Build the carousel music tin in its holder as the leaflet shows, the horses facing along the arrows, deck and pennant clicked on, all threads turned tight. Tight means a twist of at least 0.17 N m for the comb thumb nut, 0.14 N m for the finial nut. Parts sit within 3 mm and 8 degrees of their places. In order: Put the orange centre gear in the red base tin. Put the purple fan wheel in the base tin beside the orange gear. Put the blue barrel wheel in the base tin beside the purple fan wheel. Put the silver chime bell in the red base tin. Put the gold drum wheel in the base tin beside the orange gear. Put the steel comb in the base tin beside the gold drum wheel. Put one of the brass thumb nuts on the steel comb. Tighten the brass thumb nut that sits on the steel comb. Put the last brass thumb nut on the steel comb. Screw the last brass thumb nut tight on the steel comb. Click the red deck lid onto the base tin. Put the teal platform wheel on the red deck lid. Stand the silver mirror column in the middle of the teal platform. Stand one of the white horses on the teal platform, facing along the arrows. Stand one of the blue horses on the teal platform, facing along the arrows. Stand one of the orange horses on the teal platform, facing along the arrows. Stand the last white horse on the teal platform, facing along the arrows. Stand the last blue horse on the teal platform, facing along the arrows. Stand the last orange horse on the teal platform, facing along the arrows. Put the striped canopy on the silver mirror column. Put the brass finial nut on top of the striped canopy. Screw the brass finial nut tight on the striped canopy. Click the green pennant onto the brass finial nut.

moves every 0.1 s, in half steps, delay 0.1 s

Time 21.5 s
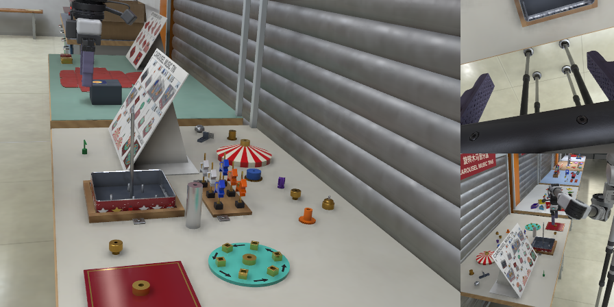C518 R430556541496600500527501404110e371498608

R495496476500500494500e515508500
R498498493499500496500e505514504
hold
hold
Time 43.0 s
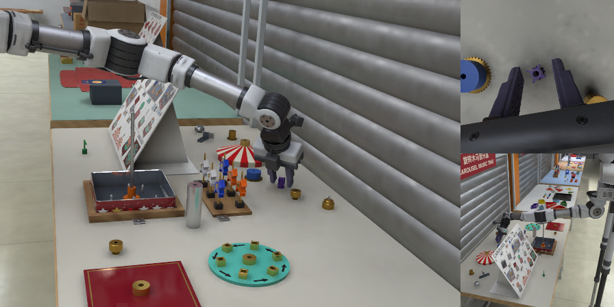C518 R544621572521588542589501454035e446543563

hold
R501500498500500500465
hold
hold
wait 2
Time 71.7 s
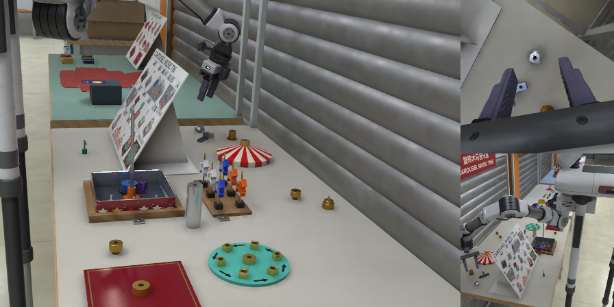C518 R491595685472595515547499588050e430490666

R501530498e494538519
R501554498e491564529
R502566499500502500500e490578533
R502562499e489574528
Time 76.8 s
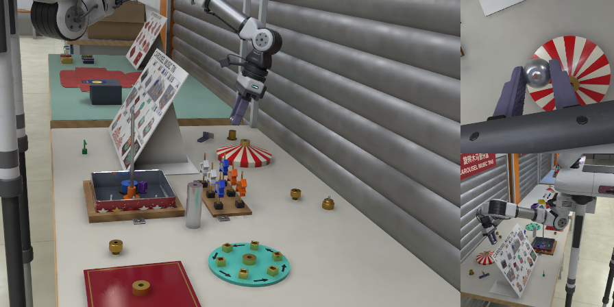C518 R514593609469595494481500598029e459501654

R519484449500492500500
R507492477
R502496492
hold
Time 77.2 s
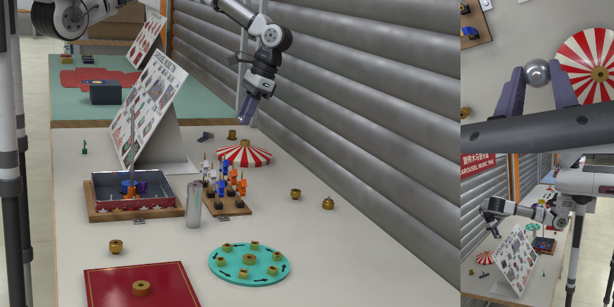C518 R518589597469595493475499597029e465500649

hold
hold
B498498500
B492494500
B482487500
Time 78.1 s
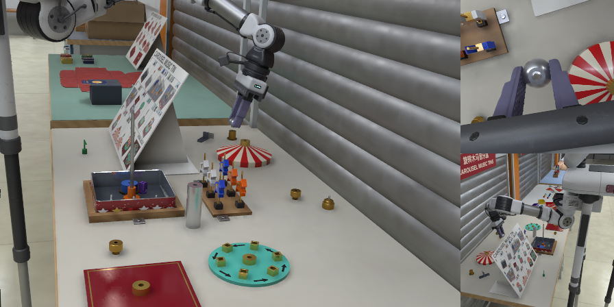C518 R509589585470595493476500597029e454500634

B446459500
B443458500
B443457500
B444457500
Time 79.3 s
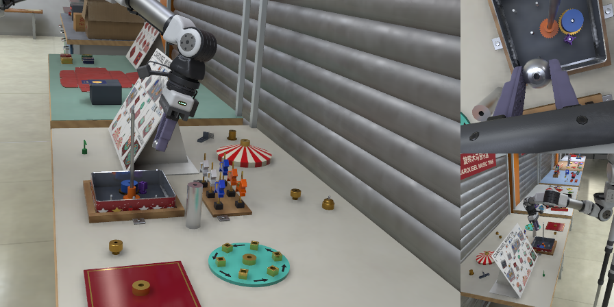C518 R470589531470595493476499597029e417500583

hold
hold
hold
hold
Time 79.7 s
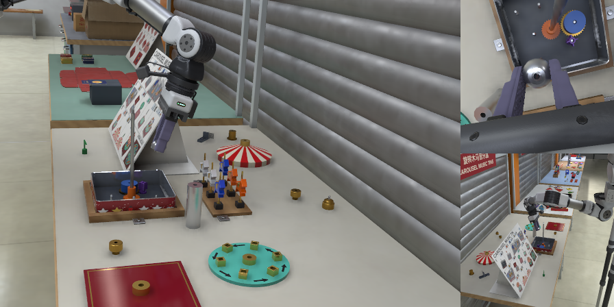C518 R470589531469595493476500597029e417500582

hold
R500516500
R500534500
R500562500
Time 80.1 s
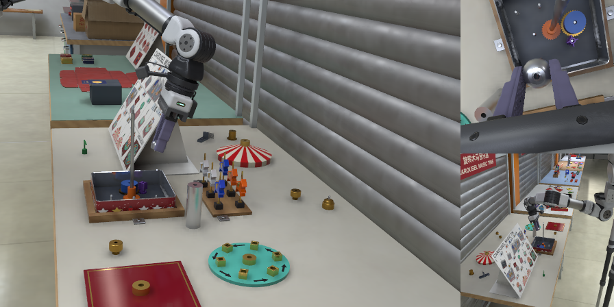C518 R470590531470595493476500597029e417501582

R500582500
R498588499
R498576499
R500552500
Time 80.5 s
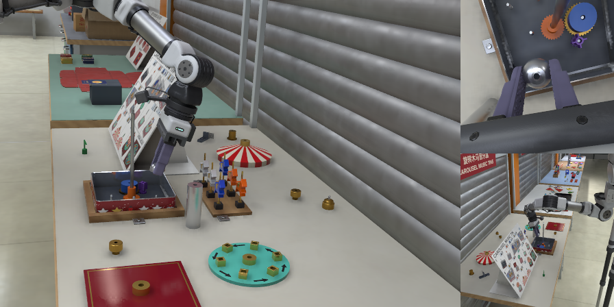C518 R470604531469595493476499597029e420509582

R499532502
hold
R500504500
hold
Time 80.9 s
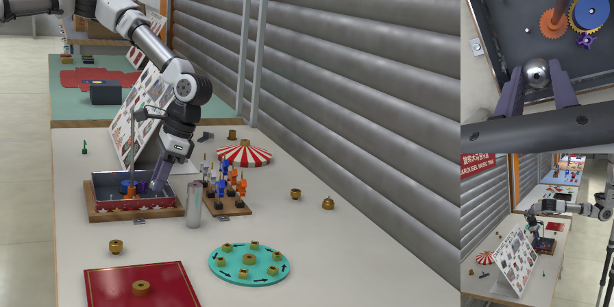C518 R470612531469595493476499597029e421514582

hold
R501502498
R501508498500502500500
R501516498
R500524500
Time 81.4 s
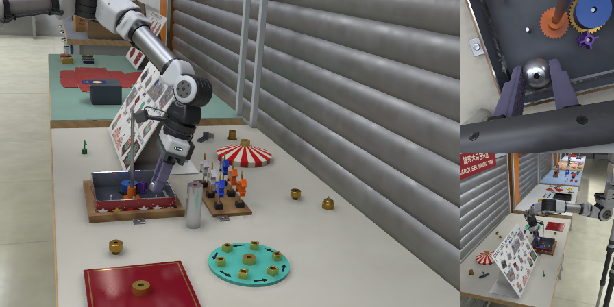C518 R470613531469595493476499597029e422514581

R500530500
R500530500
R501524498
R500514500
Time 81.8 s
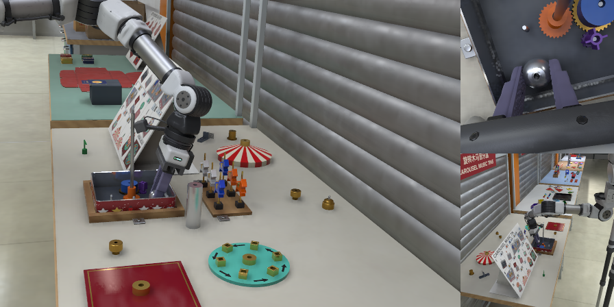C518 R470619531469595493476499597029e423517581

R500506500
R500502500
hold
hold
R500502500500500500510
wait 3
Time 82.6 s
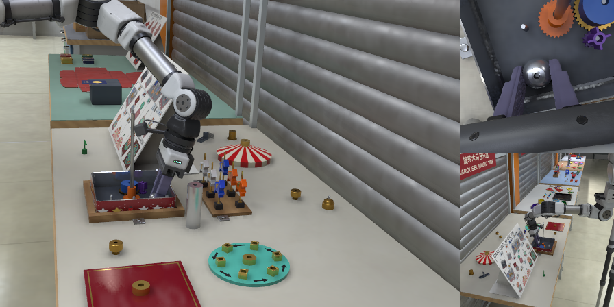C518 R470620531469595493476499597029e423519581

hold
hold
hold
hold
R504490501
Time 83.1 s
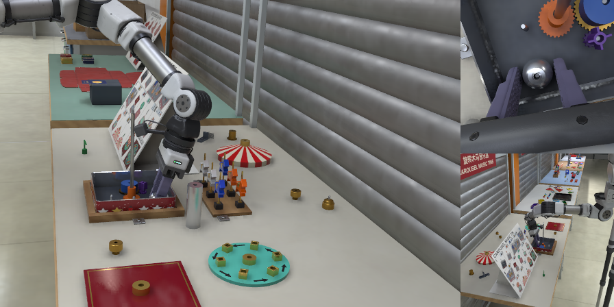C518 R470620531469595493476499597039e423519581

R506478502
R510454503
R511434503500500500503
R512408502
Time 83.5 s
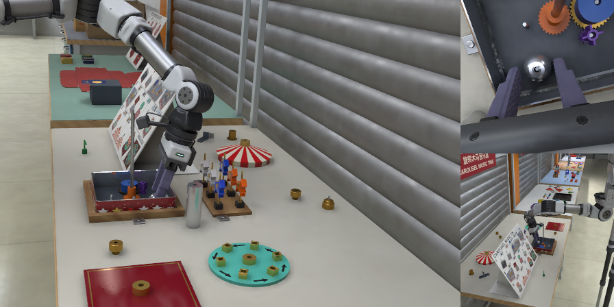C518 R472612531470595493476499597039e422514581

R506396500
R500392500
R496398501
R496420499
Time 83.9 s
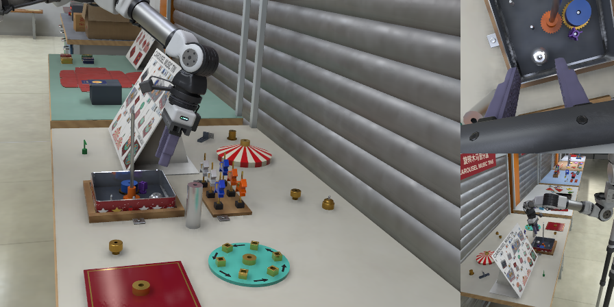C518 R472594531470595493476500597042e419505581

R499446498e488482505
R500476500e494498505
Re499504504
hold
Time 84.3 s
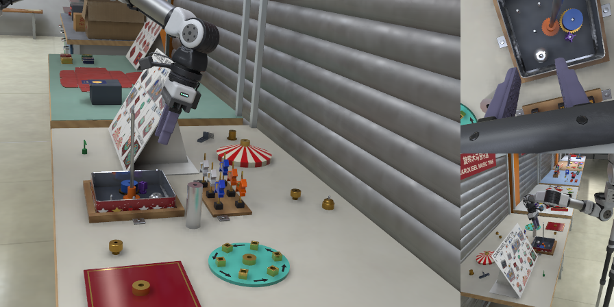C518 R472584531470595493476500597042e416500582

hold
hold
B503502500
B511506500
B523512500
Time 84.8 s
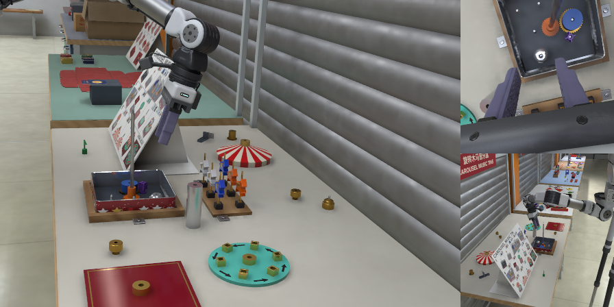C518 R472584531470595493476499597042e417500582

B535519500
B545525500
B553530500
B558532499
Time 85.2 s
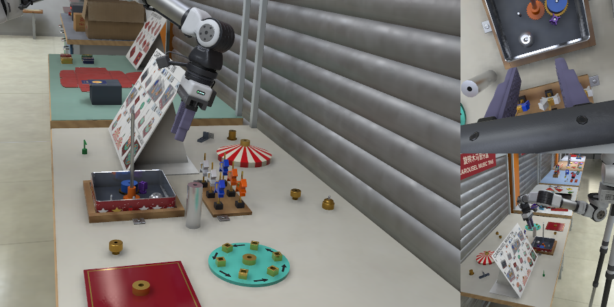C518 R482584541470595493476499597042e426500592

B560533499
B559532499
B555531500
B549527500
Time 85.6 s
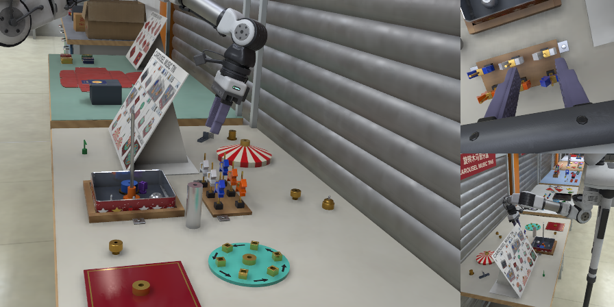C518 R501584560469595493477500597042e446500611

B540522500
B530516500
B518510500
hold
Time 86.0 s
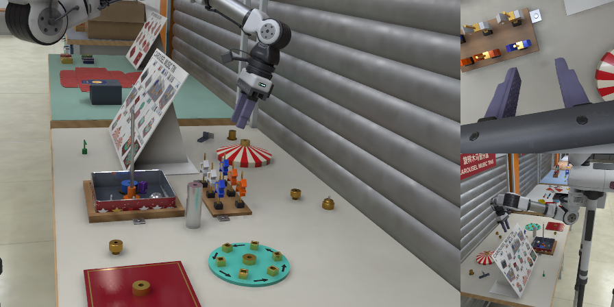C518 R515584574469595493477500597042e459500625

hold
hold
hold
hold
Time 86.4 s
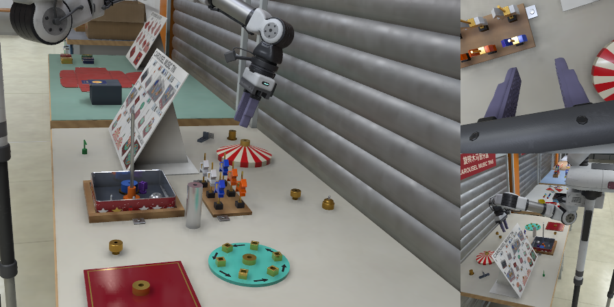C518 R516584575470595493477500597042e461500627

hold
hold
R499502516500506500500
R499504537500512500500
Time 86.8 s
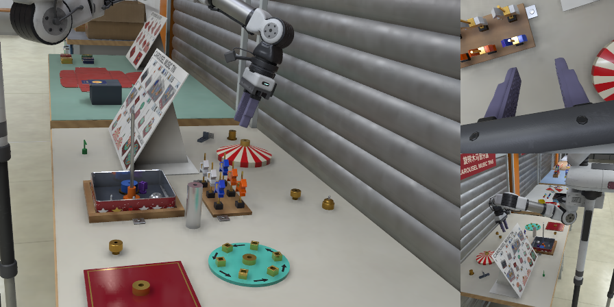C518 R516584576470595493477500597042e461500627

R498508568500522500500
R499512594499532502500
R500516613499538502500
R500516619499540502500
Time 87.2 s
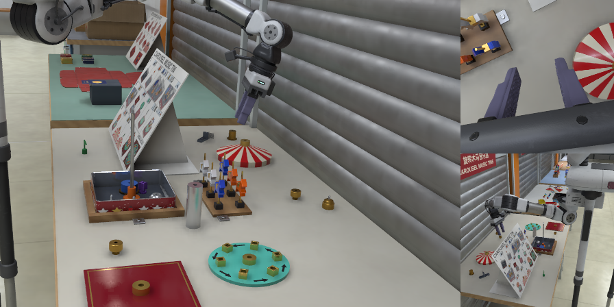C518 R516586591468595498494500600042e458502630

R500516621501540502500
R501516621501540502500
R504516620501540502500
R504516620501542502500
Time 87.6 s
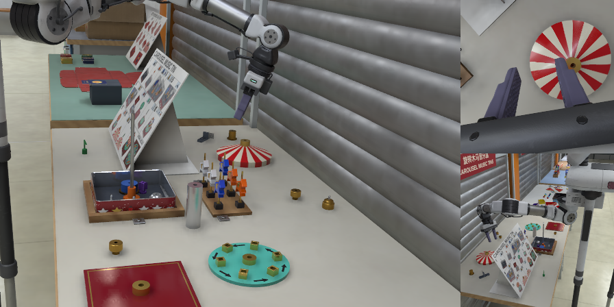C518 R516589615467594507521500598042e453505636

R502514620501542502500
R502514620501540502500
R503516622501540502500
R503516622501540502500
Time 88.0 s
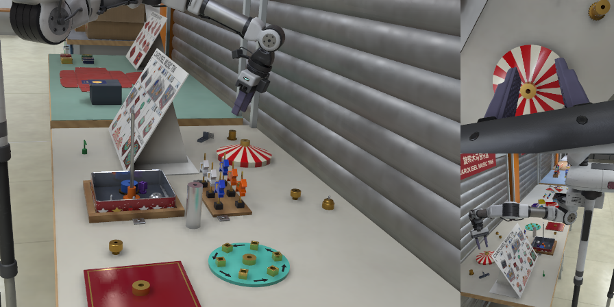C518 R517593642469593518550500586042e449509640

R505514616503538503500
R504514607504534501500
R503510582502528501500
R502506555502520501500
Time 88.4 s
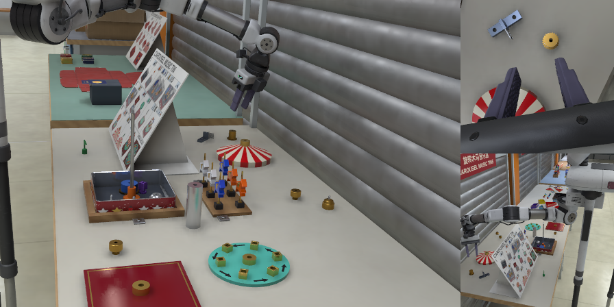C518 R517595662472593525568501574042e447512641

R503502526
R502502509
hold
hold
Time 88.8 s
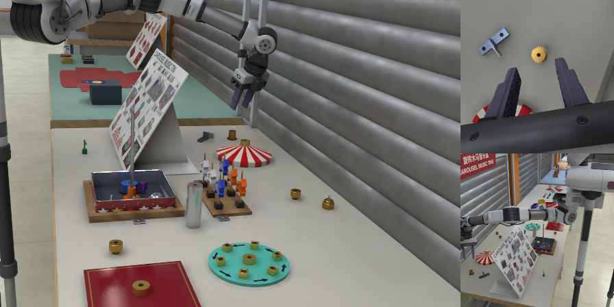C518 R518596667473592527572500569042e447513642

hold
Re506486493
Re513470485
Re517460478
Re518460476
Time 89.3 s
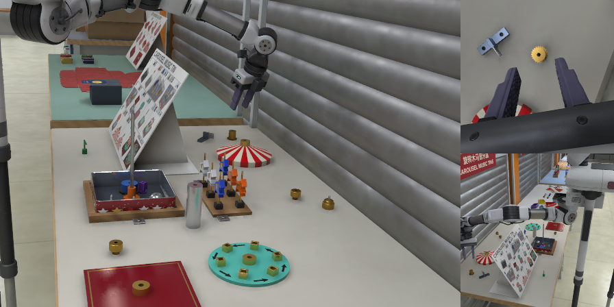C518 R518596667473592527572500569042e448510641

R500500500e520464475
Re518468476
hold
R500498500
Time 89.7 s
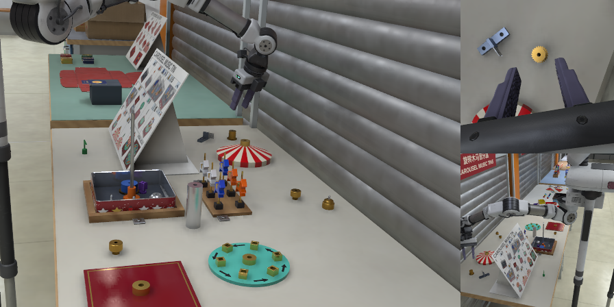C518 R518596667473592528572500569042e452503636

hold
hold
hold
R500512500
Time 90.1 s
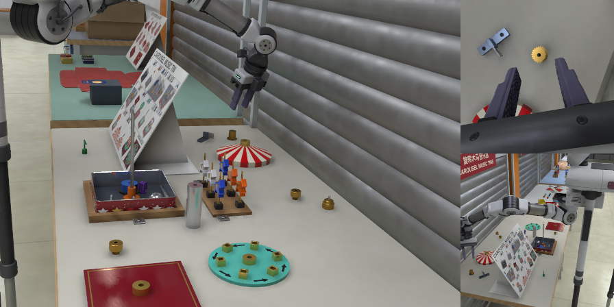C518 R518596667474592528572500569042e452502635

R500526500e500524508
R500544500e495544517
R498554499e494556521
R501550498e493550517
